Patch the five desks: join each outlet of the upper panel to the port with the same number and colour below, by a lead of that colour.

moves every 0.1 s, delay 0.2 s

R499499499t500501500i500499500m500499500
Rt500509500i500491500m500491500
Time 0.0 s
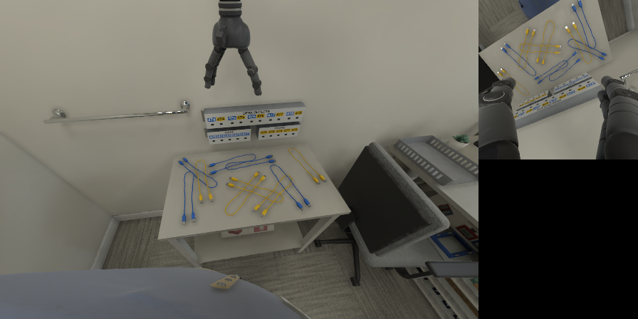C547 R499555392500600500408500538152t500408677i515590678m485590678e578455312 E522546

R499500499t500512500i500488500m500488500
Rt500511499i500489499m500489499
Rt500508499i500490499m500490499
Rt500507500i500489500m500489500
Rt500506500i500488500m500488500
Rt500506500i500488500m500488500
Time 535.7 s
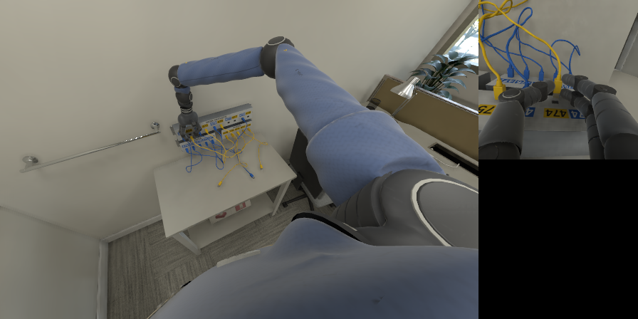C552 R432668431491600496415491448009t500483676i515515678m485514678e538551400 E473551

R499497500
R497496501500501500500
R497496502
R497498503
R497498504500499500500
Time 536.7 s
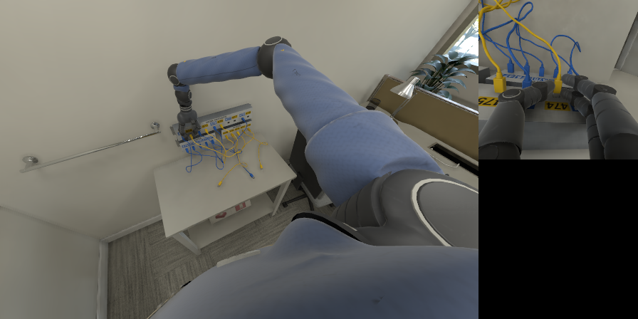C552 R430668435491600496416491446009t500483676i515515678m485514678e534551399 E473551

R499498501t500516493i500487494m500488495
Ri500487495
Rt500512495i500490496m500491496
Rt500504499i500497499m500497499
Rt500499500i500501500m500501500
Rt500498500i500502500m500502500
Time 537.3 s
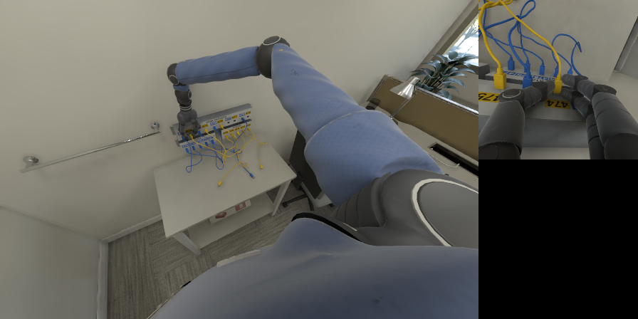C552 R430668435492600496417491444009t500483676i515515677m485514678e534551400 E473551

Rt500497500i500503500m500503500
Ri500502500
hold
hold
Rm500502501
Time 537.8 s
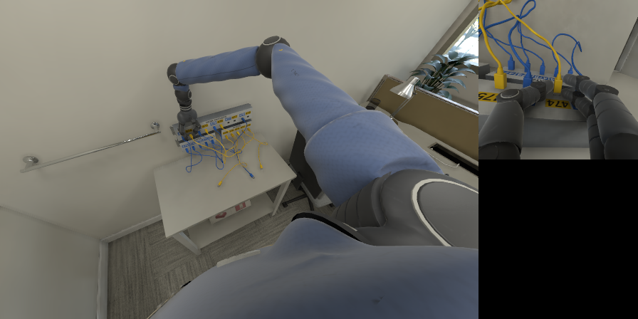C552 R430668435492600496417491445015t500479676i515519678m485516677e534551400 E473551

R499499498m500503501
R500500497501500500500
R501501495503495499500t500499499
R503501492506490499500t500501500m500502500
R505500490508487498500m500502500e503491501
R507501489509486498500t500500501e503489500
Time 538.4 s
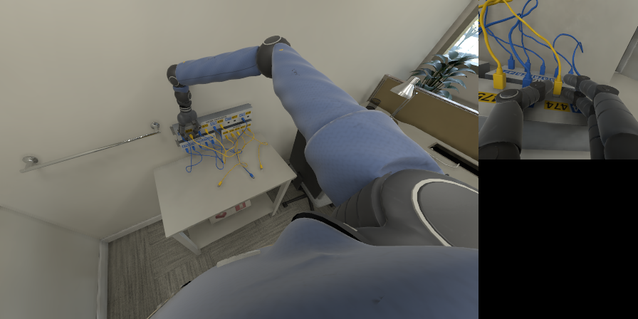C552 R431669434492600500421494438017t500479676i515519678m485518678e535550399 E473551

R505502489510485499500e507493501
R505502489510485499500
R505501490509486500500i500501500
R505503491507488500500
R503501495504493500500
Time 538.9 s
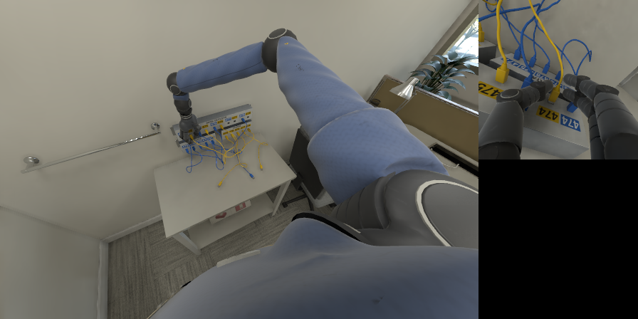C552 R434671430492599515441508420018t500479677i515519678m485520678e540546400 E473551

R500499497502497500500
hold
hold
hold
hold
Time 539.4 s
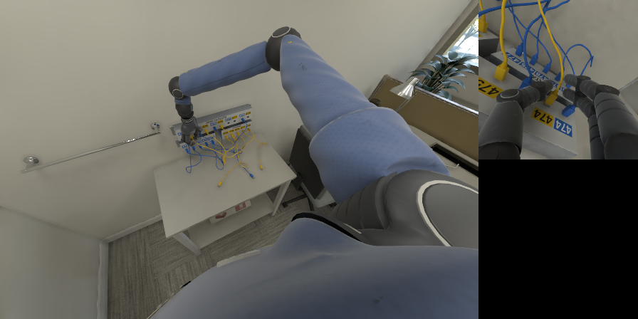C552 R434671429491598519446511416018t500479677i515520678m485520678e541545400 E473551

hold
R501499499500501500500t500505500i500497500m500496500
Rt500506500i500496500m500495500
R501499499t500506500m500495500
R500499499t500506500i500496500m500495500
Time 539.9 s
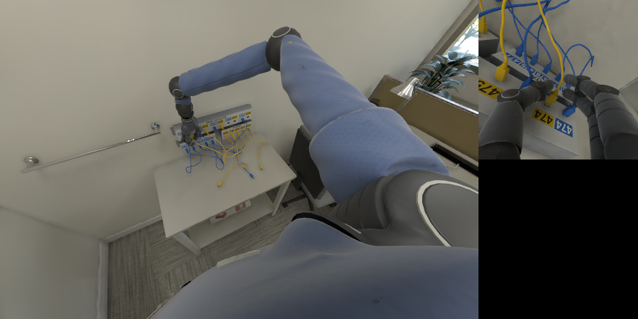C552 R435671429491598519445511417012t500483677i515518678m485517678e542545400 E473551

Rt500506500i500496500m500495500
R499498499t500506500i500495500m500495500
R497496499t500501500i500495500m500495500
R494495500i500495500m500495500
R494496502i500494499m500500499
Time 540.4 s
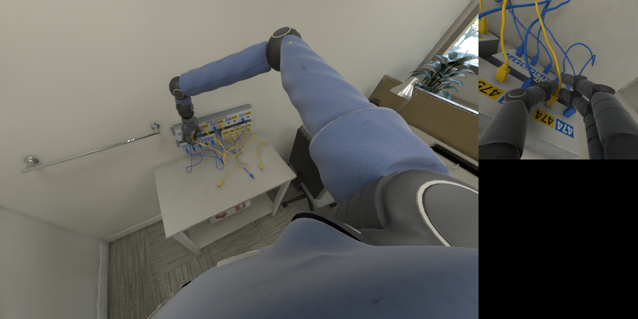C552 R434671429491598518445511417001t500489677i515513678m485511679e541545400 E473551

R494497506i500494499m500500499
R495498508i500494499
R495498509i500494499
R494498510t500508496i500494497m500492497
R494498510t500522489i500484492m500480492
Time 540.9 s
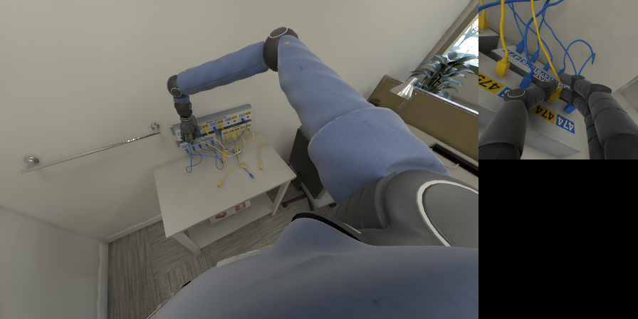C552 R432671432491598518446511417003t500487678i515510679m485515679e539545400 E473551

Rt500534480i500475486m500469485
R495498504t500536477i500473485m500465483
R494499503
R493500502
Rt500534478i500478488
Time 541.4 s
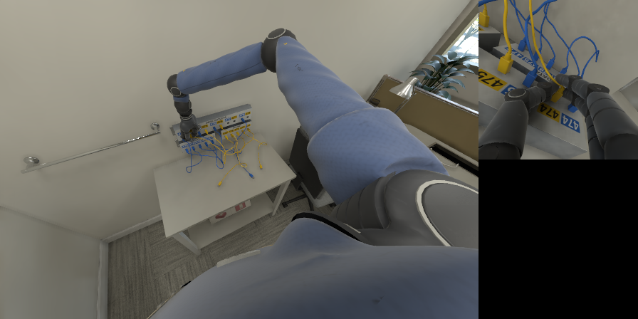C552 R431671434492598518445511417000t500491676i515503675m485517680e537546400 E473551

hold
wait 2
R497499499t500530481i500482490m500469485
R500496497t500513492i500497497m500483492
R502489495t500493499i500514502m500499497
R503479491t500486501i500519503m500506499
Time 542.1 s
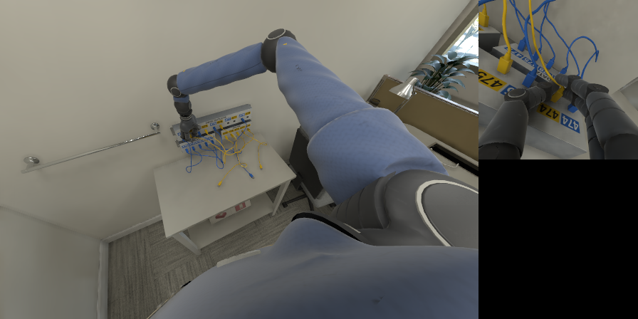C552 R432671434491598518445511417000t500491676i515503675m485517680e538546401 E473551

R506470484t500486501i500520503m500507499e511482500
R511469479500499500500t500489502i500516502
R520479477499491500500t500496500i500506500m500502500
R529491480498482499500t500501500i500499500
R540503484498473498500t500501500
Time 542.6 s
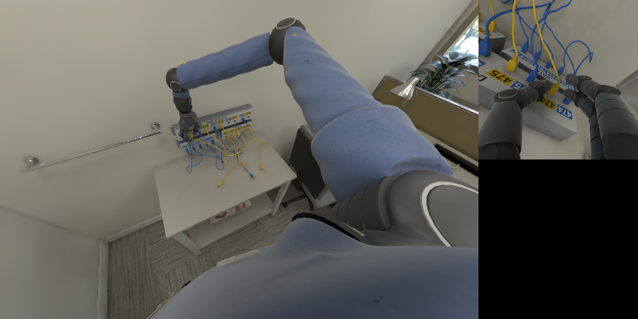C552 R436660426490598519447511416027t500475677i515525678m485523678e548538400 E473551

R545511486498466498500t500501500e547499499
R545514488498464498500e544500498
R541514488498465498500e538501497
R538514488498464498500e532500496
R535515489498461497500
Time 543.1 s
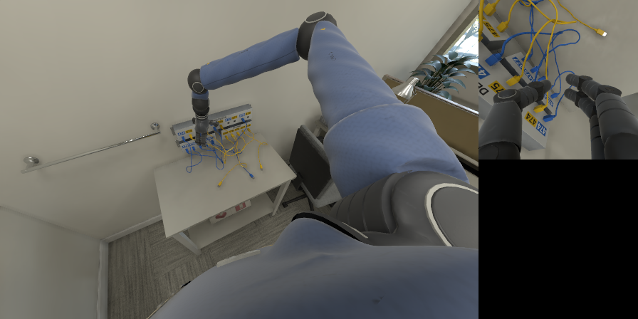C552 R457665419486599509499509400024t500476677i515523678m485523678e570537399 E473551

R537515490499460497500
R541517489500460497500
R544519487500460497500e521497496
R543519488501460497500e522505496
R542519487501460497500e525514496
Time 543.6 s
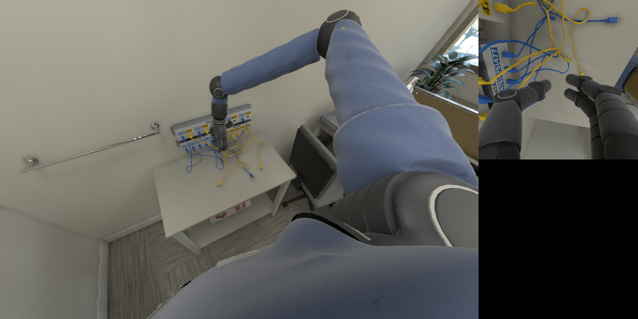C552 R478673414489599498565506424024t500476677i515523678m485523678e583535397 E473551

R542519487501461497500e528520495
R541518488502460498500e528520494
R540518488502460498500e529523493
R535516489503460498500e525519493
R531516489503461499500e524521492
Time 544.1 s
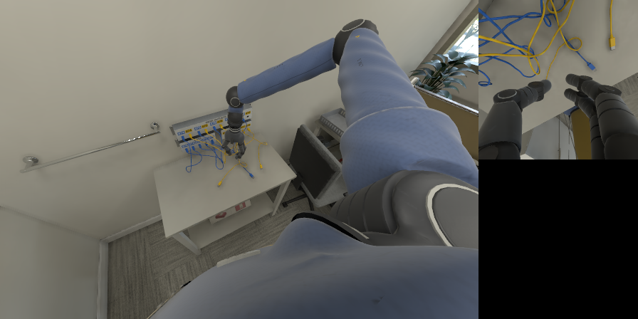C552 R501684408496600495599504488024t500476677i515523678m485523678e597544394 E473551

R533519489503464499500e526519491
R537525489503469499500e528516490
R532529490502471500500
R522529492502473500500e520525491
R513528496502483500500
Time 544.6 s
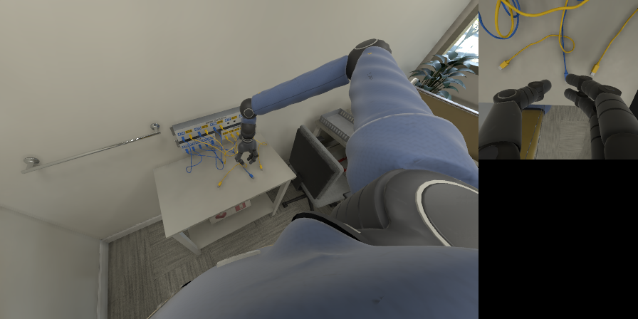C552 R520696403500600499586500551024t500476677i515523678m485523678e610552390 E473551

R508532496
R503529498
R500525498500500500500
R499514498
hold
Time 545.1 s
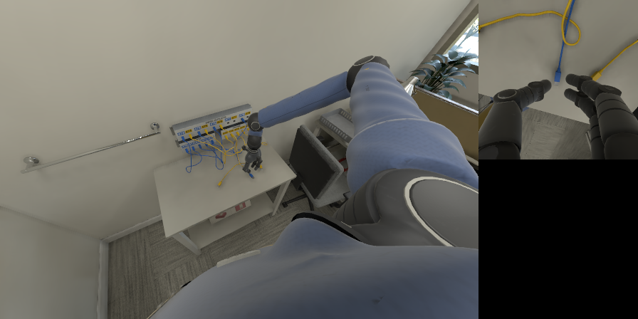C552 R525711402501600500574500567024t500476677i515523678m485523678e611561389 E473551

hold
hold
hold
hold
hold
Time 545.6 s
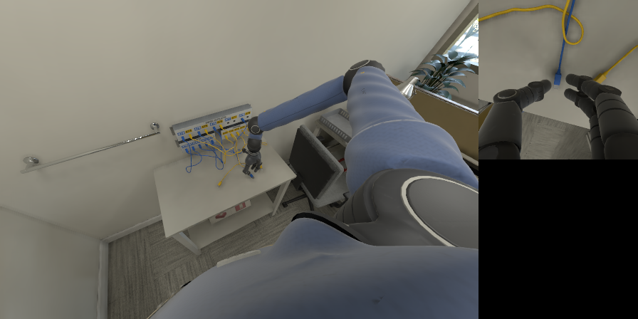C552 R525715402500600500574500568024t500476677i515523678m485523678e610564389 E473551

R499498499
R499498499
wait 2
R501508498t500502500i500498500m500499500
R502516498t500505499i500496499m500497499
R502519497t500501500i500499500m500499500
R501516499t500504499i500496499m500496499
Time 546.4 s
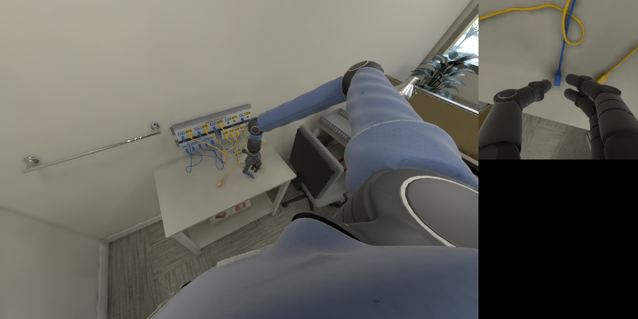C552 R525719401500600500574500568021t500478676i515521678m485522678e610566389 E473551

R501514498t500499500i500500501m500500501
R500512498e495507501
R500507499
R499503499t500499501i500502501
R499503499500499500500
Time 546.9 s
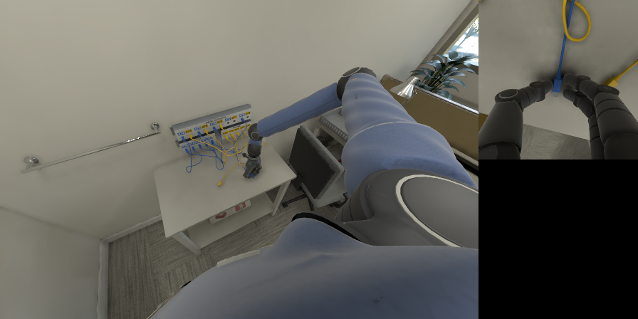C552 R526726401500600500574500567018t500478676i515519678m485520678e608569390 E473551

hold
hold
R500502499t500503501i500497501m500497501
Rt500504500i500496500m500496500
R500502499t500505500i500495500m500495500
Rt500505500i500495500m500495500
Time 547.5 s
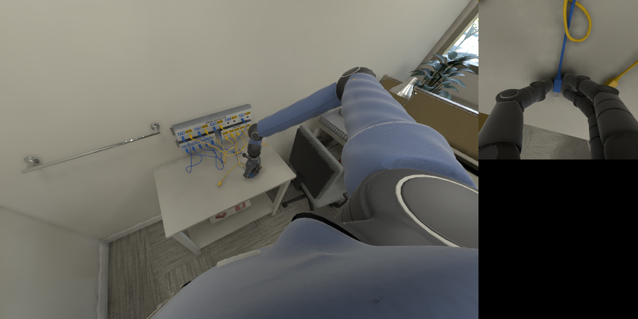C552 R525726402500600500573500568015t500480677i515518678m485518678e608569390 E473551

Rt500501500i500500501m500495500
Rt500502499i500499499m500499499
Rt500506497i500496498m500497498
Rt500509496i500494497m500495497
R500501499t500511496i500492497m500493497
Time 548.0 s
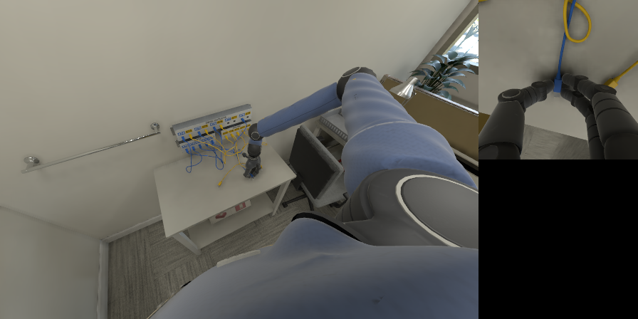C552 R525726402500600500573500568012t500481676i515516678m485516678e608569390 E473551

R500496498t500516494i500488496m500489496
R500490498m500488496
R500486499t500516493i500487495
R500486499
R500491498
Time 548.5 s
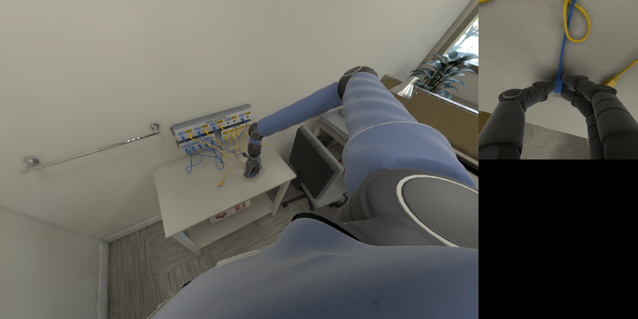C552 R526723401500600500573500568009t500484676i515516678m485515678e609568389 E473551

hold
R499498499
hold
R499497499
R500493499
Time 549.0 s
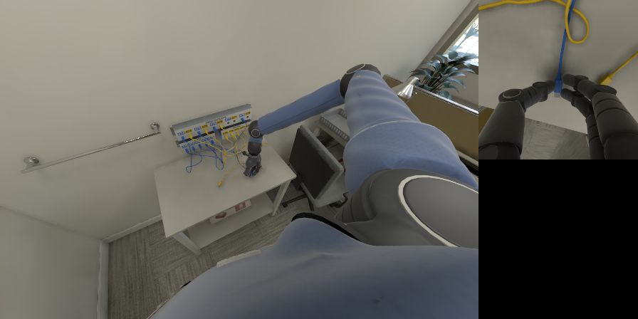C552 R525721401500600500573500568009t500484676i515516678m485515678e609567389 E473551

R500488499
R500483499
R499478499
R498469499
R499463499500502500500e509482497
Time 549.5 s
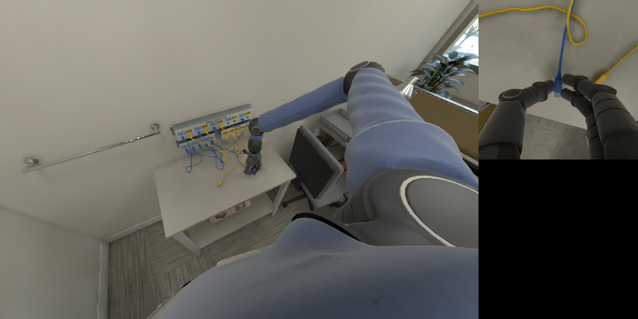C552 R526714401500600500573500568009t500484676i515516678m485515678e612563388 E473551

R498463502500508500500e506481498
R496466506500517499500
R491468512499527499500
R487469518499534499500
R486474520500537499500
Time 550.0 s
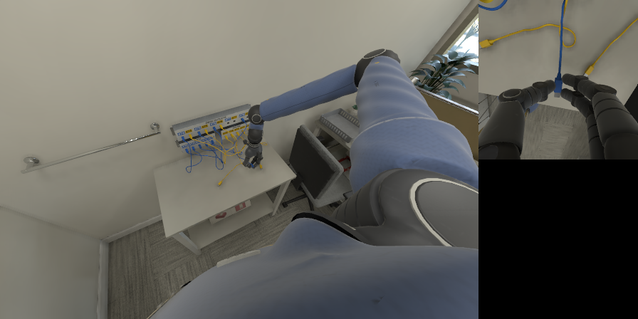C552 R524696404500600500587500549009t500484676i515516678m485515678e615555387 E473551

R487480517500538499500
R490484515500539500500e494498503
R491485514500539500500
R490484516501539499500
R488483517500539499500
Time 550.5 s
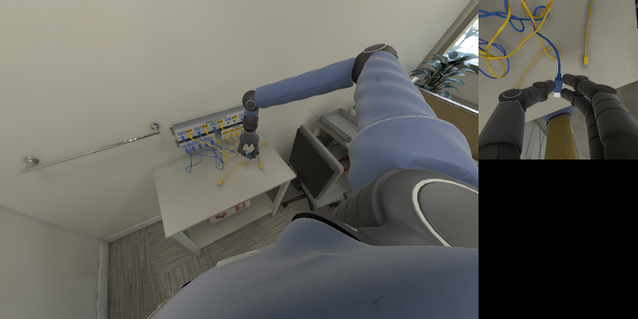C552 R518686414500600499598500481009t500484676i515516678m485515678e612552389 E473551

R487483518500539499500
R487483519500539500500e489499505
R487482519500539500500
R487481520501539500500
R487482519501540499500
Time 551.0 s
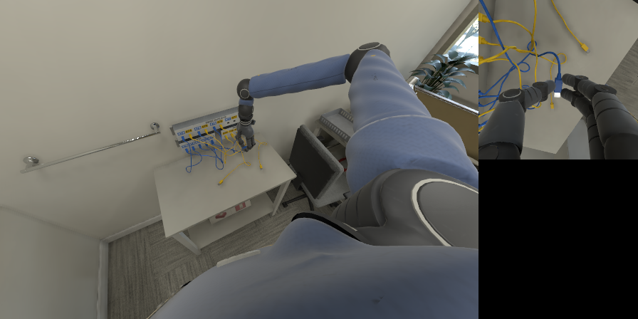C552 R512678424500600499561499421009t500484676i515516678m485515678e606552391 E473551

R487482518500540499500
R488484516500539500500
R490485515500539500500
R491487513500539500500t500515494m500488495
R490487513500539500500
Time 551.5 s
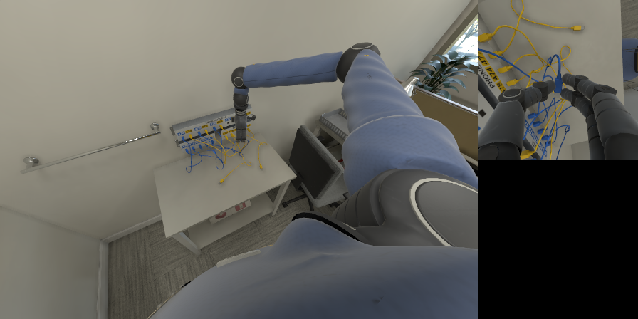C552 R506670434499600499493499400009t500484676i515516678m485515678e601553393 E473551

R487483519501537499500
R483479526501534499500e468452509
R483484526500535500500e465450509
R485488527501539500500e470469507
R487498522501531500500e479500505
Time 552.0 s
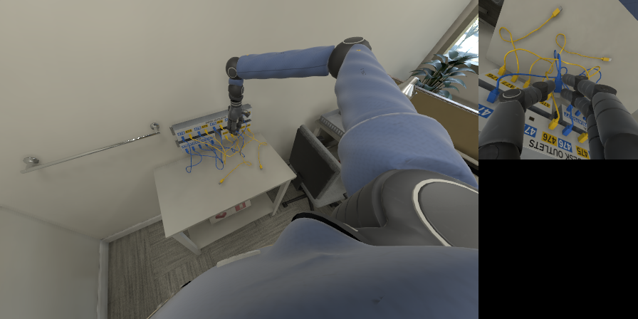C552 R498663445499600499433499426009t500484676i515516678m485515677e590543396 E473551

R490510517500520500500e482514505
R491512519500510500500
R489511519
R490511516501500500500
R491505513
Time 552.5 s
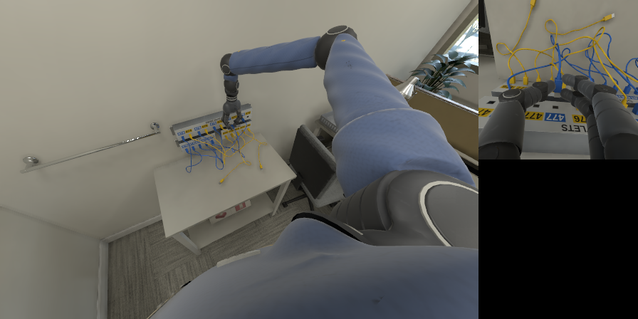C552 R493666456499600499412499452009t500484676i515516678m485515677e579545398 E473551

R496501507
hold
hold
hold
hold
